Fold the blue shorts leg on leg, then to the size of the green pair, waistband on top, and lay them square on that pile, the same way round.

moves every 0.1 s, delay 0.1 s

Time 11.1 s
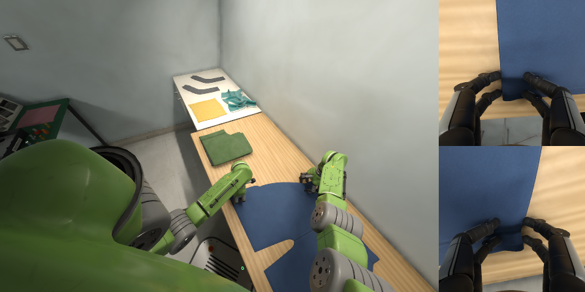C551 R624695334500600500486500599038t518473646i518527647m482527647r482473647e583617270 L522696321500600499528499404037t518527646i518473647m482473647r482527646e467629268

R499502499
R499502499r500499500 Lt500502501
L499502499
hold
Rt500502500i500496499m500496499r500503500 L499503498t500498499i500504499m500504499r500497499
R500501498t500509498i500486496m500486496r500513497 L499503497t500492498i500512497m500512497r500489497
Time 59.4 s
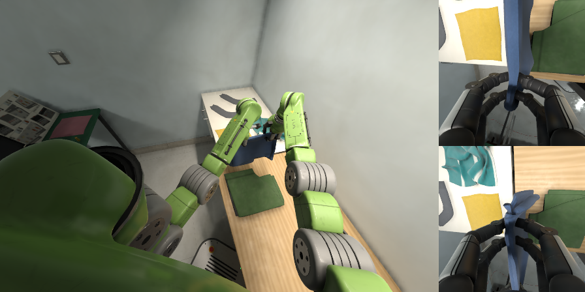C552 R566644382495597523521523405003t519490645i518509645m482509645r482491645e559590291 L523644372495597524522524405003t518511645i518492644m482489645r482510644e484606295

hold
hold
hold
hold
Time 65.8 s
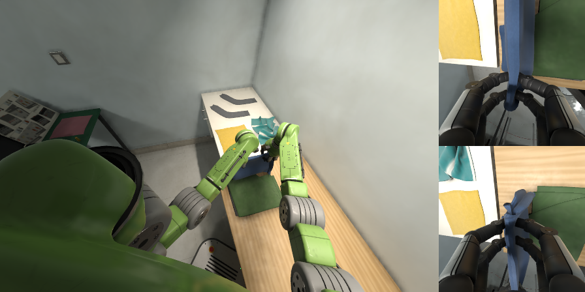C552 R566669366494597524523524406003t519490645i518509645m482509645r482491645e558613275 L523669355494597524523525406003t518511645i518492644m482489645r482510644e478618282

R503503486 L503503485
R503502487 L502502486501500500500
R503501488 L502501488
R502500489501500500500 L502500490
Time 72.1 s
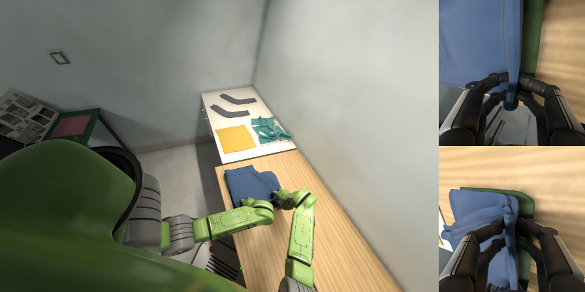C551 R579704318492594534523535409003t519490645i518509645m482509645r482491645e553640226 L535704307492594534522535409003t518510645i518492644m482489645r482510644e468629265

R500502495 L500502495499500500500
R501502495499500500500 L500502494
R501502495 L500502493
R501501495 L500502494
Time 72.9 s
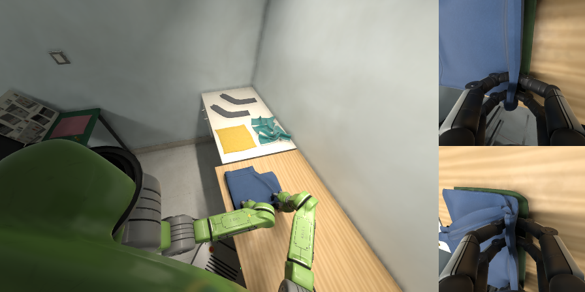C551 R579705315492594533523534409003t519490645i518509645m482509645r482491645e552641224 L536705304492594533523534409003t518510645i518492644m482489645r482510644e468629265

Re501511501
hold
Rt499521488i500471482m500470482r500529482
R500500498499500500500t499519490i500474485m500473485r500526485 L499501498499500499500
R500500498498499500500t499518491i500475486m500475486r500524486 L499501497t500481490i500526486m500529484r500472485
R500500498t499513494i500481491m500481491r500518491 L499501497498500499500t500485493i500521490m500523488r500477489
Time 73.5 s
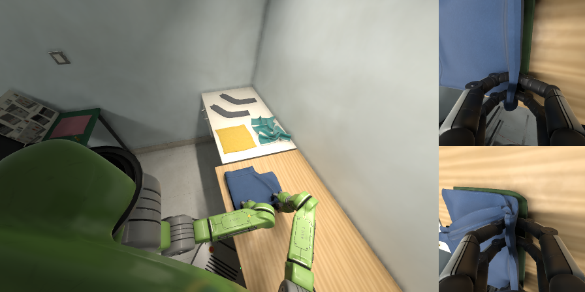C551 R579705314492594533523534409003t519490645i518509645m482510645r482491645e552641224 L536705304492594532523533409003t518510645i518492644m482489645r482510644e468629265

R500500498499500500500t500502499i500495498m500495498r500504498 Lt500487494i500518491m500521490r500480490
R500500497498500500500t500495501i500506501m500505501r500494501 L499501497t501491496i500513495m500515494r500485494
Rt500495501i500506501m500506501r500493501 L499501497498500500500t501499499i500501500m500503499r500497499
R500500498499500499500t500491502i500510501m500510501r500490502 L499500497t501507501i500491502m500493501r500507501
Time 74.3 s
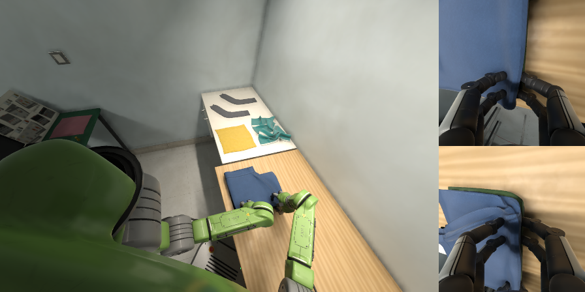C551 R580706313493596529524529407025t519479647i518521647m482521647r482480647e552640225 L536706302493596529523529407020t519519647i518482646m482482646r482518646e467629265

Rr500496500 Lt500502500i500497500m500497500r500502500
R500500499499500500500t500496500i500505500m500505500r500494500 L500499498499500500500t500505500i500496500m500496500r500505500
R500500498499500500500t500498500i500502500m500502500r500498500 L500499498498500500500t500503500i500498500m500498500
R500500498498500499500t500496500i500504500m500504500r500496500 L500499498498500499500t500505500i500496500m500496500r500505500
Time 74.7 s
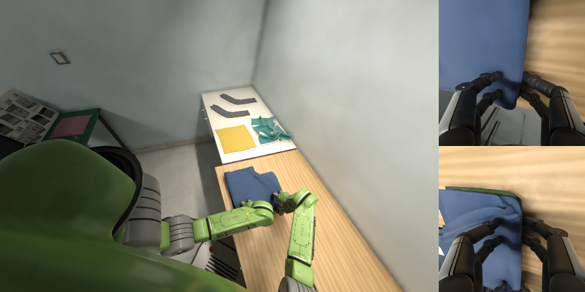C551 R580706313493596527524528407033t519475647i518525647m482525647r482475647e553640226 L536706302494596527523528407033t519524647i518475647m482475646r482524646e467629265

R499499498
Ri500503500m500503500 L499500499
hold
hold
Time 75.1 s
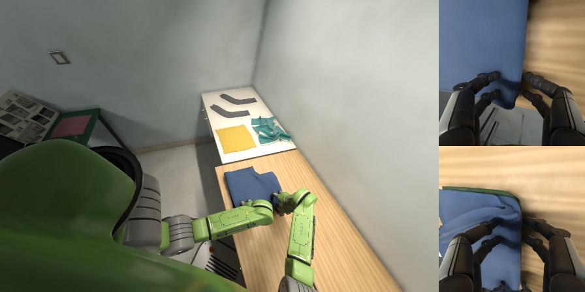C551 R580706312494597525524526406041t519471647i518528647m482528647r482472647e553640226 L536706301494597525523526406041t519529647i518472647m482472646r482528646e467629265

hold
R500498499t500497500i500503500m500503500r500497500 L499498499t500503500i500497500m500497500r500503500
R500495499m500502500 L499496499499500500500
R500493499499500500500t500495500i500505500m500505500r500494500 L500493499t500505500i500494500m500494500r500505500
R499491499t500498500i500502500m500502500r500497500 L500492499t500502500i500497500m500497500r500503500
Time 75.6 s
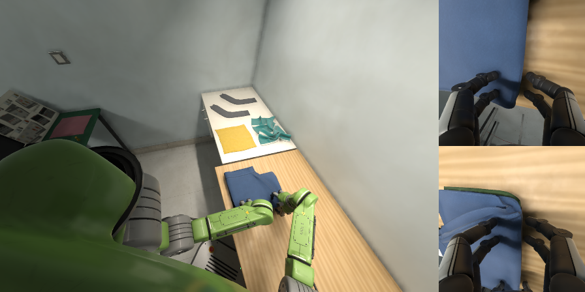C551 R580705312494597525524526406046t519469647i518531647m482531647r482470647e553640226 L536705301494597525523525406045t519531647i518470647m482470646r482530647e467628265

R499489499499501500500t500495500i500506500m500506500r500494500 L499491498499500500500t500505500i500494500m500494500r500506500
R500488498499501499500t500498500i500503500m500503500r500498500 L499489498t500502500i500497500m500497500r500503500
R501487497498501499500t500494500i500507500m500507500r500494500 L500487498499500500500t500506500i500494500m500494500r500506500
R501485496t500498500i500502500m500502500r500498500 L500487497498500500500t500502500i500497500m500498500r500503500
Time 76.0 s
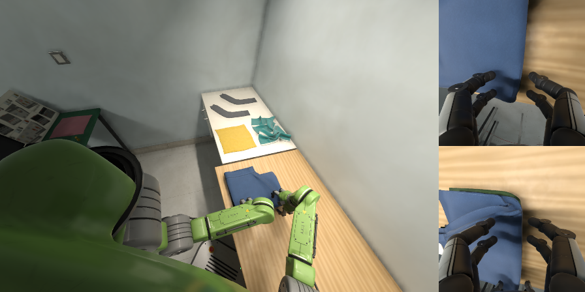C551 R580700312495597523523524406055t519464647i518536647m482536647r482464647e553639226 L536701301495597523523524406056t519536647i518464647m482464646r482536646e467627265

R502485496498500500500t500493500i500506500m500507500r500493500 L501486497t500506500i500494500m500494500r500507500
R502485496498500500500t500498500i500502500m500502500r500497500 L501486496498500500500t500502500i500498500m500497500r500503500
R503486495497500499500t500493500i500507500m500507500r500493500 L502486496498501500500t500507500i500493500m500493500r500507500
R503485495t500498500i500503500m500503500r500497500 L501486495498500500500t500502500i500497500m500497500r500502500
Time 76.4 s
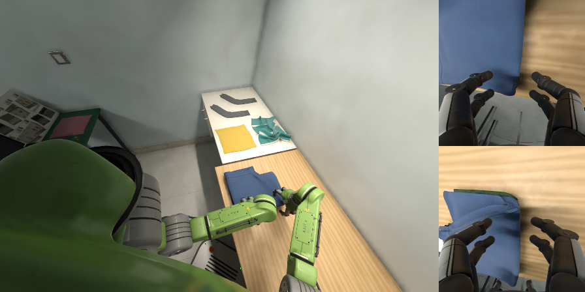C551 R581695311495598521523522405065t519459647i518540647m482541647r482459647e553638227 L536696300495598521523522405065t519541647i518459647m482459647r482541647e466625265

R503486494498500500500t500493500i500507500m500507500r500493500 L502486495498500500500t500507500i500493500m500493500r500507500
R504486493497500500500t500498500i500503500m500503500r500497500 L502486493497500499500t500502500i500497500m500497500r500502500
R506486492497500499500t500493500i500507500m500507500r500493500 L503487493497500499500t500507500i500493500m500493500r500507500
R506486492497500499500t500497500i500503500m500503500r500497500 L503487493498500500500t500502500i500497500m500497500r500503500
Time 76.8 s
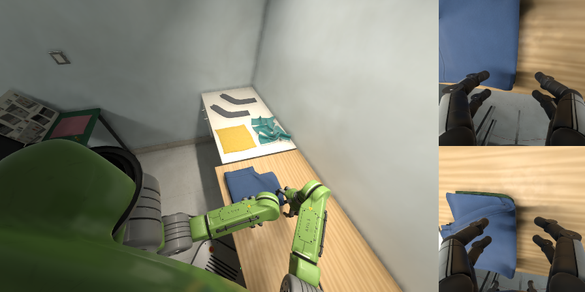C551 R583688308496598517523518404077t519453647i518546647m482547647r482453647e553637227 L538689297496598517523518404077t519547647i518453647m482453647r482546647e467623265

R506487491t500493500i500507500m500507500r500493500 L504487492498500500500t500507500i500493500m500493500r500507500
R507488490497500500500t500498500i500502500m500502500r500498500 L504487491497500500500t500502500i500498500m500498500r500502500
R508488490497500499500t500494500i500507500m500507500r500493500 L504488490497500499500t500507500i500493500m500493500r500507500
R508488489497500499500t500499500i500502500m500502500r500498500 L505488490498500499500t500501500i500499500m500499500r500502500
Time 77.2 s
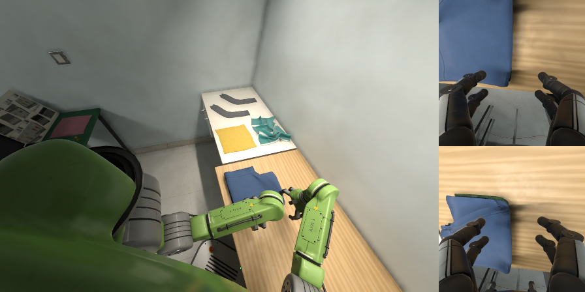C551 R586684305496599515523515404089t519447647i518552647m482552647r482448647e554635227 L539685295496599514523515404088t519552647i518448647m482448647r482552647e468621265

R508488488t500494500i500507500m500507500r500494500 L505488490498500500500t500506500i500494500m500494500r500506500
R509488488498500499500t500499500i500502500m500502500r500498500 L505488489497500500500t500501500i500499500m500499500r500501500
R510489488497500499500t500494500i500506500m500506500r500493500 L505489488497500499500t500506500i500493500m500493500r500506500
R511491487t500498500i500502500m500502500r500498500 L506489488t500501500i500498500m500498500r500502500
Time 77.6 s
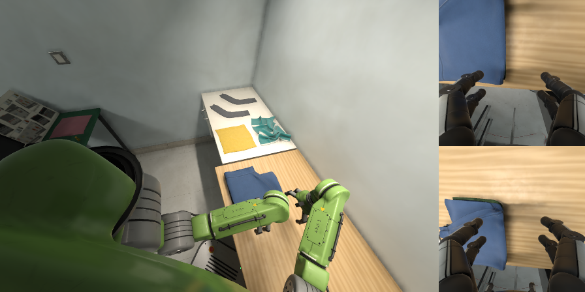C551 R590678299498599511523511403098t519443647i518557647m482558647r482443647e554633227 L542679290497599510523511403097t519557647i518443647m482443647r482557647e469619265

R511491486497500500500t500493499i500507499m500507499r500493499 L506490488498500500500t500506500i500493500m500493500r500507500e505500500
R510491487497500499500t500498499i500502499m500502499r500498499 L506490488497500500500t500502500i500498500m500498500r500502500e506503501
R510493488t500493500i500507500m500507500r500493500 L506492489t500507500i500494500m500494500r500507500e505503500
R509494489498500500500t500499500i500501500m500501500r500499500e500499499 L505493490498500500500t500502499i500498499m500498499r500502499e504499500
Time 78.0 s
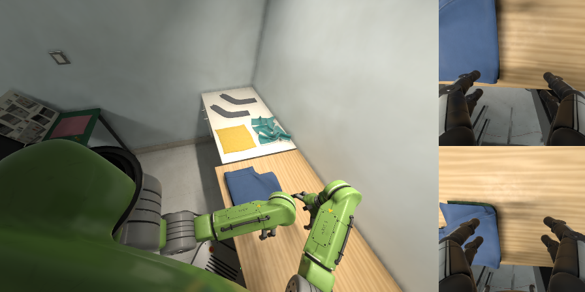C551 R595675294499600508523508403109t519437646i518562647m482563647r482437646e555631227 L545676285498600507523507403108t519562647i518438647m482438647r482562647e471619265

R507495490498500500500t500495500i500506500m500505500r500495500e501496500 L504494491t500506499i500493499m500493499r500506499e503499500
R506495492t500499500i500501500m500501500r500499500e501497500 L503495492499500499500t500501500i500498500m500498500r500502500e502497500
R505496493499500499500t500493500i500507500m500507500r500493500 L502496494499500499500t500507500i500493500m500493500r500507500
R503498494t500493500i500506500m500507500r500493500 L501497495i500494500m500494500r500507500
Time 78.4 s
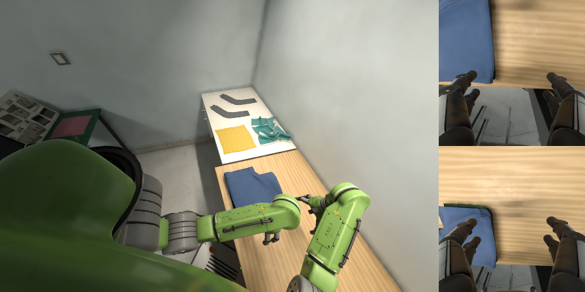C551 R598674290498600506523506403119t519432647i518568647m482568647r482432646e555630227 L547674282499600506523506403119t519567646i518432647m482432647r482568647e472619265

Lt500506500
hold
Lt500501500
hold
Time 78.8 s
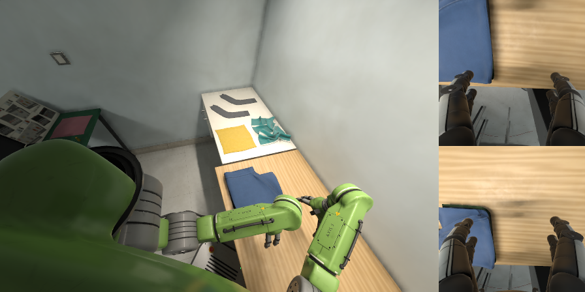C551 R599674289499600505523505403126t519425646i518574647m482574647r482426646e555630226 L547674281499600505523505403126t519575646i518426647m482426646r482574646e472618265

hold
hold
hold
hold
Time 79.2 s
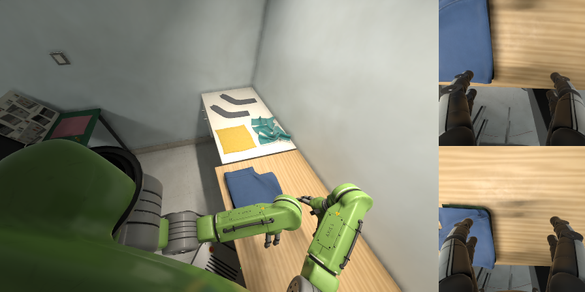C551 R599674289499600505523505403126t519425647i518574647m482574647r482426646e555630226 L547674281499600505523505403126t519574646i518426647m482426646r482574646e472618265

hold
hold
hold
hold
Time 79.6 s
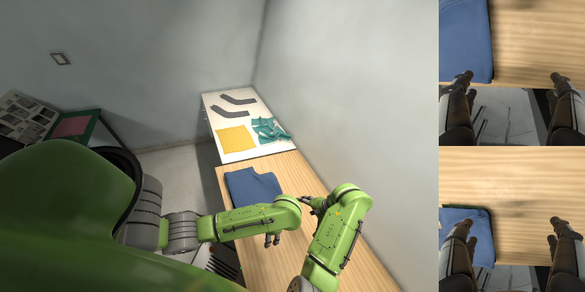C551 R599674289499600505523505403126t519425647i518574647m482574647r482426646e555630226 L547674281499600505523505403126t519574646i518426647m482426646r482574646e472618265

done
